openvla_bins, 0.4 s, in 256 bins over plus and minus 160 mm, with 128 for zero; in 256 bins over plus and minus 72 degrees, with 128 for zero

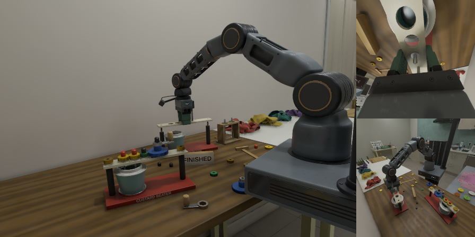R 30 12 1067, 6 98 19, -31 -16 94, 44. Base. Camera 365, -6 -98 -19

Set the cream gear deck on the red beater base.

128 135 130 128 128 128 93 128 128 128
